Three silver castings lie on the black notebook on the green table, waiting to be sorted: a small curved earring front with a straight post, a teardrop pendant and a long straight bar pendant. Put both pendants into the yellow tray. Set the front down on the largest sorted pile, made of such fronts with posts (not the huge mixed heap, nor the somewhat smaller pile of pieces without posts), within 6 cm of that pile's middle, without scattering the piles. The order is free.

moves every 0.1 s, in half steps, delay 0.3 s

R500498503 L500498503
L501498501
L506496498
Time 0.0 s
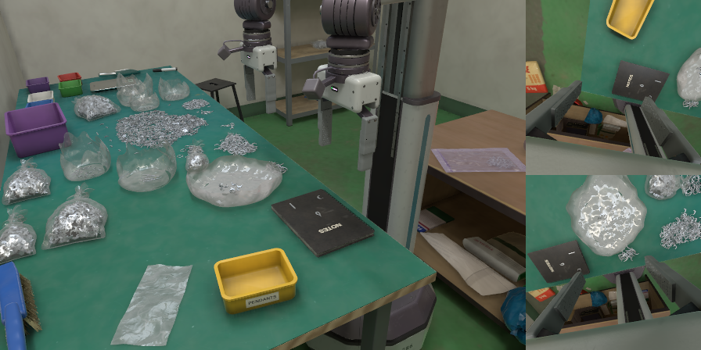C529 R495584489500600500456500590104e464479528 L532580406500600500456500590104e570460395

R503500503 L510494491497498500500
L518492481496496501500
L524490473496494501500
L532490467496494501500e534494496
L538490461494492502500e541492498
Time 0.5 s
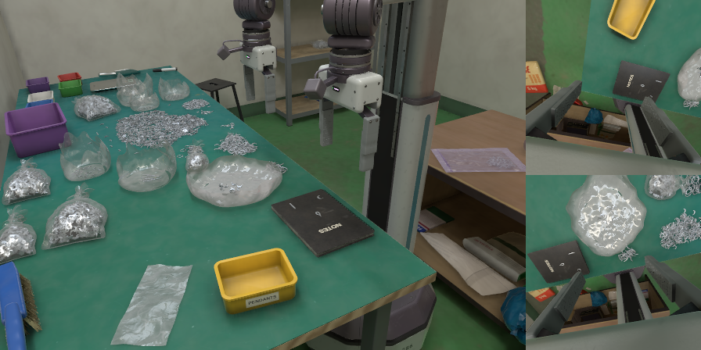C529 R495584489500600500456500590104e464479528 L533580405500600500456500590104e571460395

L543490462494490502500e548496497
L552492462496490501500e557502498
L557496465496490501500e562506498
L563502471497490503500e568514498
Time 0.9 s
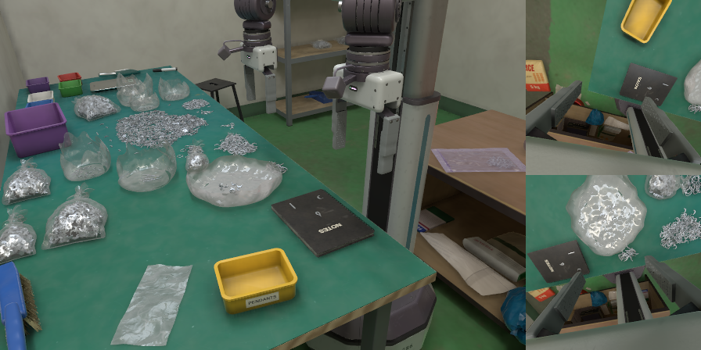C529 R495584489500600500456500590104e464479528 L539578398499600497452502587104e580459394

L564508478500490503500
L563518487503490503500
L561528499504492502500
L553536515505494503500e566552503
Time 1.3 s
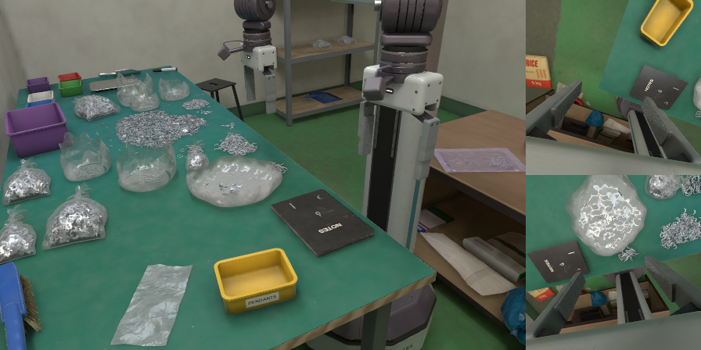C529 R495584489500600500456500590104e464479528 L550578390497600494445503584104e594460394

R500498503 L543544531510496505500e565566504
L533554546514500507500e558576505
L520560562517504507500e545586506
L502564575517510507500e534596505
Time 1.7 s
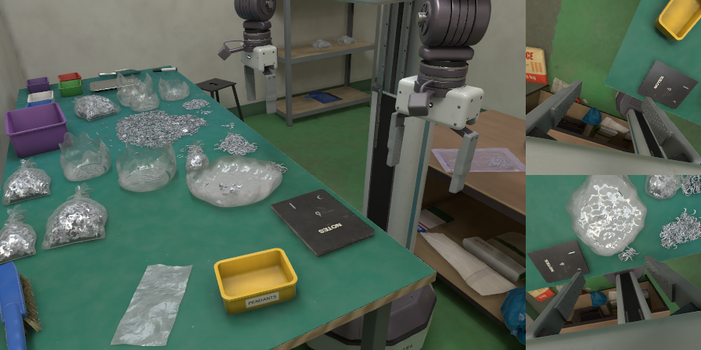C529 R496584489500600500456500590104e463479528 L562584389495600497441499580104e609468395

L485566588518516508500
Re501500499 L467564599519520510500e502608506
L452558606519526510500e481604503
L437548609516532512500e462598502
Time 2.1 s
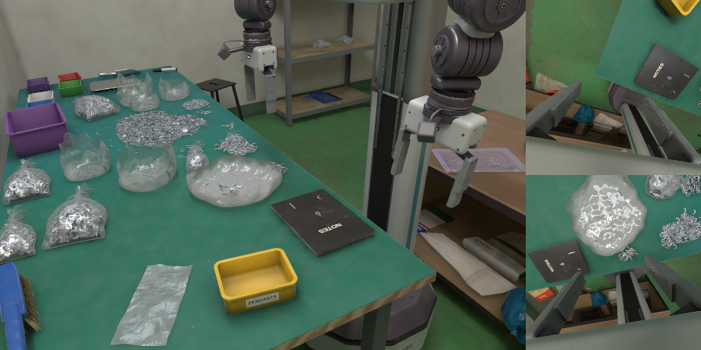C529 R496584489500600500456500590104e463479528 L566596401491599509443488581104e619484396

L432542616516538512500e446594502
L428534615515542514500e432582502
L425522609512546513500e416572502
L427514602506550513500e405558501
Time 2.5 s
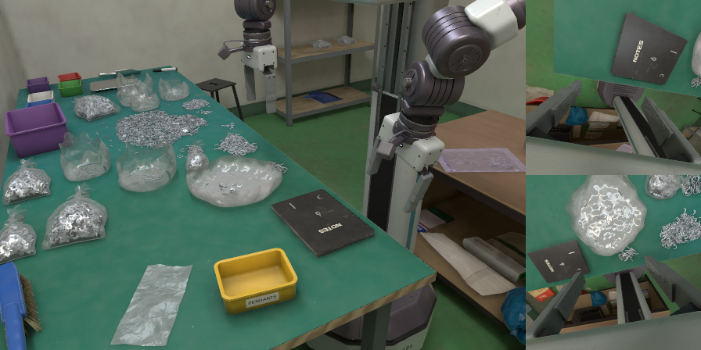C529 R495584489500600500456500590104e464479528 L557608421487596524460473587104e616505397

L432506595502554514500e395544502
L437500583498554513500e391528503
L442496570495554512500e386514504
L450494555491554511500e388500506
